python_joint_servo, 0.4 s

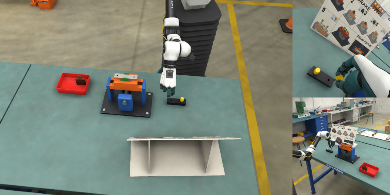R joints 48 6 75 -3 -84 11, 656 -299 949, 0 1 -100, 97 -24 0, 9, tips 14 33 124, 25 55 126, 6 59 125, -10 40 59, -21 40 53. Torso joints 329. Base. Camera 1425 -546 1946, -60 10 -79, 15 99 0
arm.servo_j([0.845, 0.101, 1.310, -0.045, -1.471, 0.190])
arm.gripper.move(0.009)
arm.move_thumb(0.014, 0.033, 0.124)
arm.move_index(0.025, 0.055, 0.126)
arm.move_middle(0.006, 0.059, 0.125)
arm.move_ring(-0.010, 0.040, 0.059)
arm.move_little(-0.021, 0.040, 0.053)
torso.move(0.329)
base.move(0.000, 0.000, 0.000)

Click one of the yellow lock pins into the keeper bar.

arm.servo_j([0.960, 0.244, 1.355, 0.091, -1.632, 0.140])
arm.gripper.move(0.000)
arm.move_thumb(0.018, 0.051, 0.118)
arm.move_index(0.022, 0.045, 0.122)
arm.move_middle(0.006, 0.051, 0.122)
arm.move_ring(-0.011, 0.042, 0.057)
arm.move_little(-0.021, 0.041, 0.051)
